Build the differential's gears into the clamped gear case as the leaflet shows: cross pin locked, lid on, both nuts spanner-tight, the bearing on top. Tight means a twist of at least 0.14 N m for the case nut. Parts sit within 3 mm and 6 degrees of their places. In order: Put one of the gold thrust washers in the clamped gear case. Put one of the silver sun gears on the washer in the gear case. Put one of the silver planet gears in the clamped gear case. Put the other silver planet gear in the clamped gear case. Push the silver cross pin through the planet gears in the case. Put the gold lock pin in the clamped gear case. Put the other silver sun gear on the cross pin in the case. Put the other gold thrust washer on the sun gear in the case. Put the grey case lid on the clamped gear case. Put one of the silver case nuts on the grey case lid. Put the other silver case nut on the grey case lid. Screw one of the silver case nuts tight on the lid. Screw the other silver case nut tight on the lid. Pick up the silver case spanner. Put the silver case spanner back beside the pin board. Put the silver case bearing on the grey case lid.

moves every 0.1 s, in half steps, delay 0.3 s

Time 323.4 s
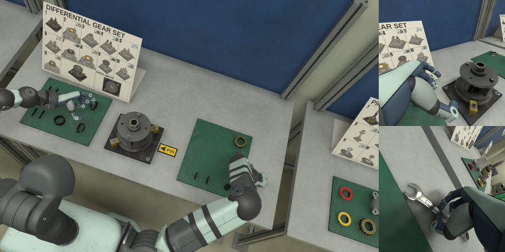C564 R604796334501600501600499501003t514527590i517549592m506537553r492536548e561700289 L438750380566567465453500412039t512496597i513425598m506464562r492466555e337713333

Rt500494500i499508499m500499504r500499503
Rt500497500i497508499m500499506r500499504
Rt500500499i497504499m500499507r500499504
R499494498t500502500i498500500m500500505r500499504
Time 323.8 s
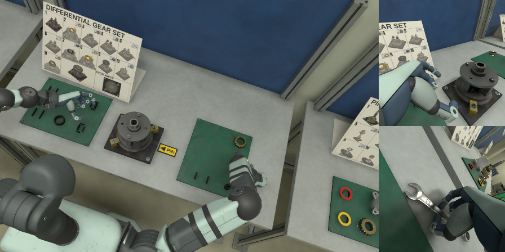C564 R604797334501600501600499501011t514522591i517554592m506537554r492536548e561700289 L438750380566567465453500412039t512496597i513425598m506464562r492466555e337713333

R499484498i500498500m500500503r500499504
R499476498t501501500r500499503
R499472498m500500501
R499460498i500499500
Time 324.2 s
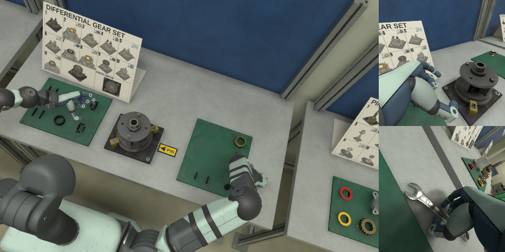C564 R604795334501600501600499501011t514523591i515557591m506536561r492534554e561699289 L438750380566567465453500412039t512496597i513425598m506464562r492466555e337713333

R497446499e498476482
R497438499
R499444498
R499462498
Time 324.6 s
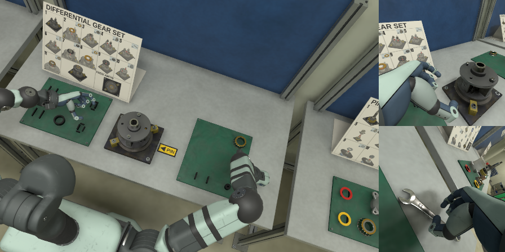C564 R604787334501600501600499501010t515523590i515556591m506536562r492534555e560694285 L438750380566567465453500412039t512496597i513425598m506464562r492466555e337712333

R499482498
hold
hold
hold
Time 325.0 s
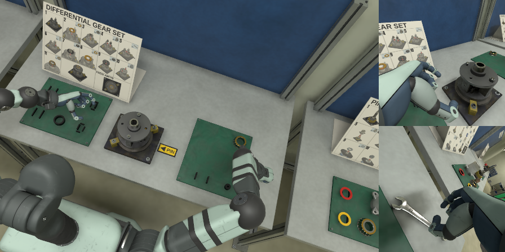C564 R604779333501600501600499501010t515523590i515556591m506536562r492534555e559690283 L438750380566567465453501412039t512496597i513425598m506464562r492466555e337712333

Rt500499501i500501502m499500501
Rt500495507i499508509m499501510
Rt500483514i501520514m498511529
Rt500475513i503527511m499537540
Rt500472506i505523504m500549532
Rt498481500i505513499m501538515
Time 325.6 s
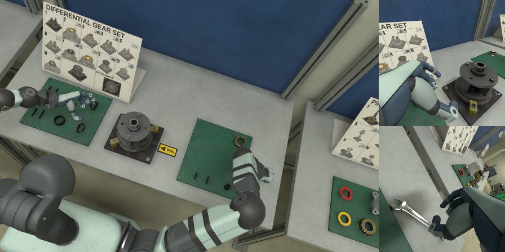C564 R604779333501600501600499501015t515520594i514561598m505536568r492534555e559690282 L438750380566567465453500412039t512496597i513425598m506464562r492466555e337712333

Rm502522502
Rm501510499
hold
Ri500501500m500503500
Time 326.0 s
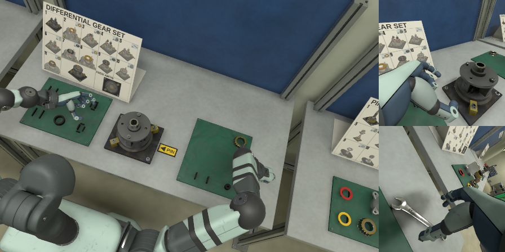C564 R604779333501600501600499501080t513491604i519588605m505584606r492534555e559690283 L438750380566567465453500412039t512496597i513425598m506464562r492466555e337712333

Rt500505501i500499500m500498500
R497498505500494500500t500506501i500496501m500494500
R496498512500486500500i500495500
R492496521500474500500t500504501i500501500m500499501
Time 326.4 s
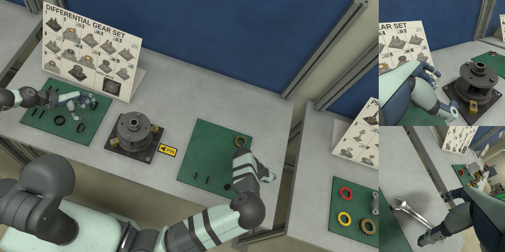C564 R604779333501600501600499501080t513490603i520588605m505589605r492534555e559690283 L438750380566567465453500412039t512496597i513425598m506464562r492466555e337712333

R490494528500466500500t500511502i500499500m500497501r500500499
R490492533502462499500t499500500i500504499m500499500r500500501
R489492535503460501500t500499500i500501500m500501500
R490492535501460502500t500505500i500499500m500497500r500500499
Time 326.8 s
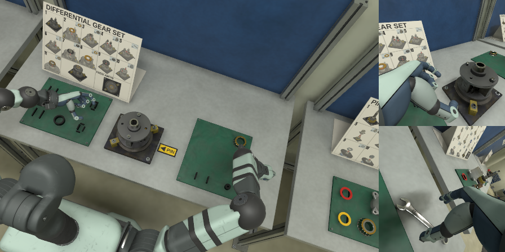C564 R603778337501600501599499515074t513496605i519582606m505585605r492534555e560690281 L438750380566567465453500412039t512496597i513425598m506464562r492466555e337712333

R490492533500460500500t500515501i500494501m500493500r500500497
R490494533500460500500t501519501i500493502m500491500
R490494533500462500500t500492499i500503499m500502500r500500501
R490494533502462499500i500504498
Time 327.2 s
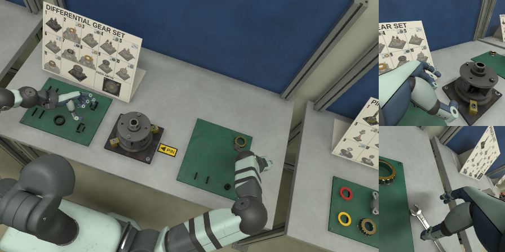C564 R600777346501600501589499546064t513504606i519581607m505581606r492534554e560689279 L438750380566567465453500412039t512496597i513425598m506464562r492466555e337712333

R488494534502462499500
R490496533500462500500
R490498535500460500500
R489500535501460502500
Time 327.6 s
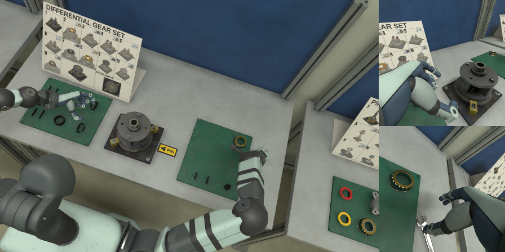C564 R598776353501600501572499569071t513498605i519582605m505582606r492534555e561690279 L438750380566567465453500412039t512496597i513425598m506464562r492466555e337712333

R488502534501460502500
R490504533502462499500
R490506533502462499500
R488510534500460500500
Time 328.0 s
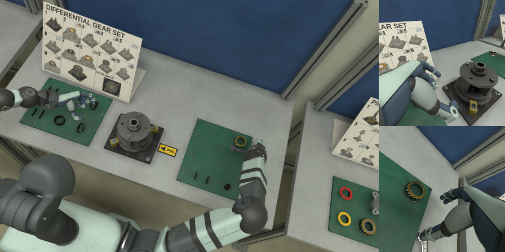C564 R596776360500600501552499586073t513496605i520583605m505582606r492534555e561693281 L438750380566567465453500412039t512496597i513425598m506464562r492466555e337712333

R488510534500460500500
R488510534502462499500
R490510533502464499500
R492508526501468502500
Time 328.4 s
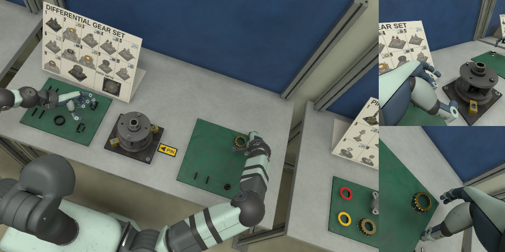C564 R594778369500600501521499598073t513496605i520583605m505582606r492534555e561697287 L438750380566567465453500412039t512496597i513425598m506464562r492466555e337712333

R492506520501476502500
R495504510500486500500
R497500503
hold
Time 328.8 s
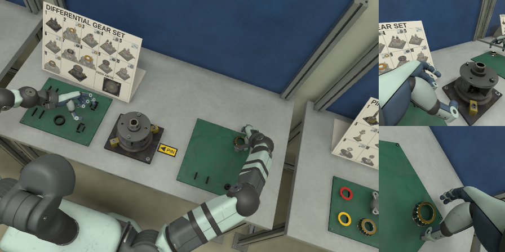C564 R592780375499600501498499600073t513496605i520583605m505582606r492534555e560704293 L438750380566567465453500412039t512496597i513425598m506464562r492466555e337712333

hold
hold
hold
R499514498
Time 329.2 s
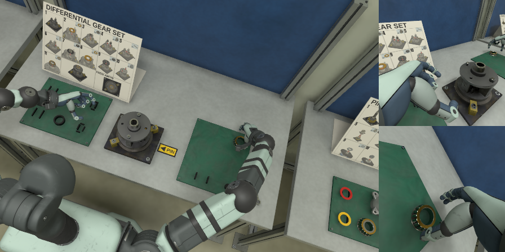C564 R592781376499600501495499600073t513496605i520583605m505582606r492534555e560705294 L438750380566567465453501412039t512496597i513425598m506464562r492466555e337712333

R499530498
R499534498
R499528498
R499526496
R499522496
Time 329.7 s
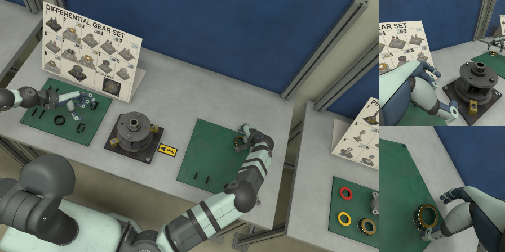C564 R592785376499600501496499600073t513496605i520583605m505582606r492534555e560708295 L438750380566567465453501412039t512496597i513425598m506464562r492466555e337712333

R499514496
hold
hold
hold
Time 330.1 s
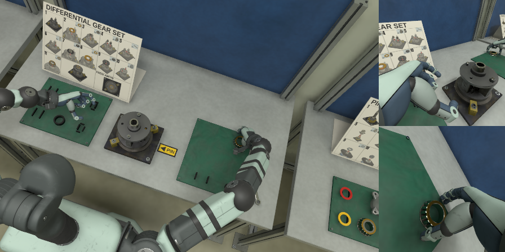C564 R592790376499600501496499600073t513496605i520583605m505582606r492534555e561711296 L438750380566567465453500412039t512496597i513425598m506464562r492466555e337712333

hold
hold
R497498499
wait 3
Rt500502500i500495501m500497500
Rt500504500i500494501m500496500
Ri500494500
Rt500503500m500496500
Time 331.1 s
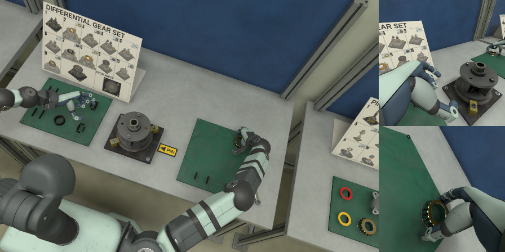C564 R591791376499600501496499600072t513497605i519582605m505582606r492534555e561711296 L438750380566567465453500412039t512496597i513425598m506464562r492466555e337712333

Rt500503500i500497500m500496500
Rt500503500i500495500m500496500
Rt500503500m500495500
Rt500503500i500496500m500495500
Rt500503500i501496500m500495500
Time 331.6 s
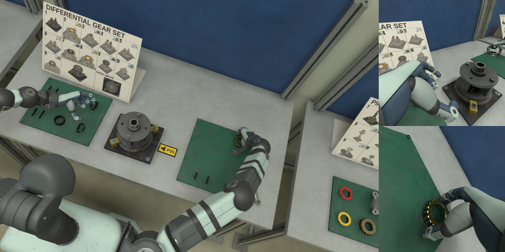C564 R591791376499600501496499600061t513502605i519575605m505576606r492534555e561711296 L438750380566567465453500412039t512496597i513425598m506464562r492466555e337712333

Rt500503500i501500500m500495500
Rt500503500i500501500m500495500
Rt499500500i500499500m500499500
Rt500514499i499492499m500493498r500500499
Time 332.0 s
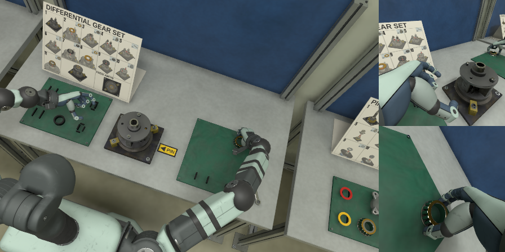C564 R591791376499600501496499600053t513505605i520571605m505570606r492534555e561711296 L438750380566567465453500412039t512496597i513425598m506464562r492466555e337712333

Rt501528496i499485498m500486496r500500497
Rt503538491i498481497m500482494
Rm500483495
Rt503538490i498480497m500480495r500500498
Rr500500498
Rm500480494r500500498
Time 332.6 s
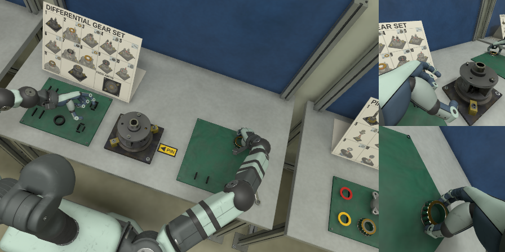C564 R591790376499600501496499600048t513508605i520569605m505569605r492534552e561711296 L438750380566567465453501412039t512496597i513425598m506464562r492466555e337712333

Rr500500498
hold
R499496498r500501498
R499490498
R497484499
R497482499
